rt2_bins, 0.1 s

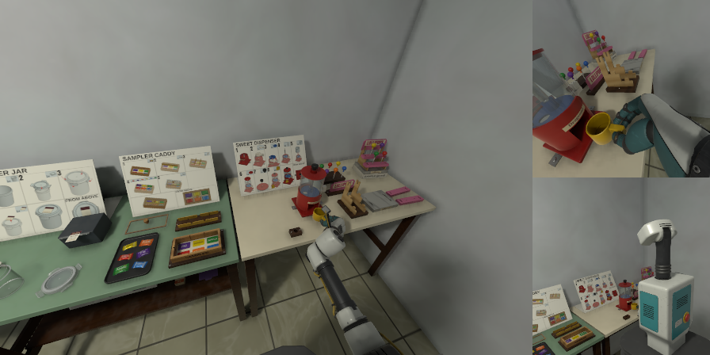R 530 -433 52, 78 2 -62, 2 -100 -1, 9, tips 15 33 124, 24 57 125, 6 57 125, -10 43 56, -22 41 51. Base. Camera 89 -29 681, 78 -22 -59, -27 -96 0

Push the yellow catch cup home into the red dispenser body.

0 130 128 127 128 128 128 255 128 128 128 128 128 128 128 128 128 128 128 128 128 128 128 128 128 128
